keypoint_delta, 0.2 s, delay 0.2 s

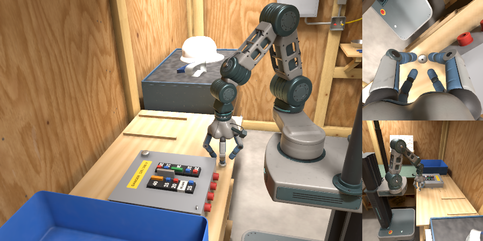R 118 650 924, 0 100 0, -99 0 14, 44, tips 0 -32 158, 31 0 158, 0 31 158, -32 0 158. Base. Camera 704, -3 47 88, 100 6 0

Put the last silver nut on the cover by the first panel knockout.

R499506500500500501500500501i500500500m500500500r500500500 B500500500
